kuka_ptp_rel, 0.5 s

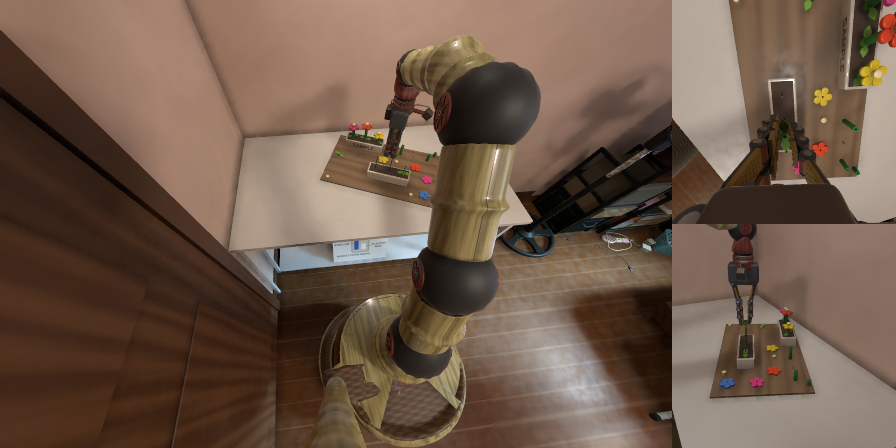R joints 13 22 12 80 0 66 -73, 654 -145 149, 0 0 -100, 87 -49 0, 13. Torso joints 14. Camera 44 178 730, 50 -9 -86, -18 -98 0

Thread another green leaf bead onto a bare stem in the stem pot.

PTP_REL {A1 -0.06, A2 0.17, A3 0.47, A4 0.37, A5 -0.01, A6 -0.97, A7 1.21}
GRIP(0.4)
